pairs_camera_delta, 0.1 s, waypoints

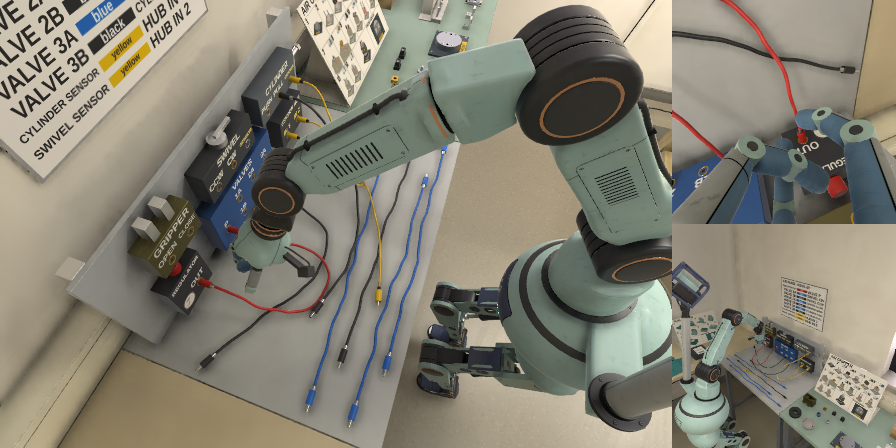R -155 94 706, -32 60 73, -85 16 -51, 31, tips 0 28 102, 18 11 147, -18 11 147. Base. Camera 787, 1 -51 -86

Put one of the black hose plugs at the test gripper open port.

position x=-13 y=+28 z=-5 rotation rx=+0.1 ry=-2.0 rz=-3.7 grip=-1 thumb thumb_x=+0 thumb_y=+0 thumb_z=-1 index index_x=+0 index_y=+0 index_z=+0 middle middle_x=+0 middle_y=+0 middle_z=+0 | base forward=-1 left=+0 turn_left=+0.0
